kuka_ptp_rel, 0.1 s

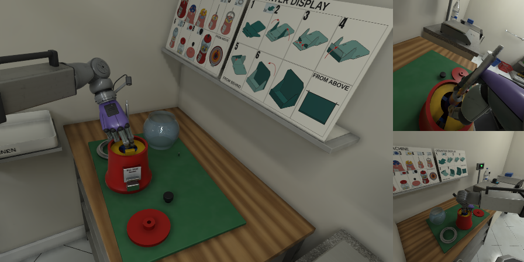R joints -4 87 165 -35 -96 128, 699 -78 177, 24 -8 -97, -51 -86 -6, 32, tips 15 23 122, 24 70 123, 6 70 123, -8 29 72, -18 30 63. Torso joints 706. Base. Camera 203 -587 646, 76 40 -51, 53 -84 12

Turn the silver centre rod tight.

PTP_REL {A1 0.14, A2 -0.11, A3 -13.1, A4 -0.43, A5 3.98, A6 -4.71}
GRIP(31.3)
SET_ring({ring_x -1.0, ring_y 1.6, ring_z 3.3})
SET_little({little_x 0.1, little_y 1.8, little_z 3.0})
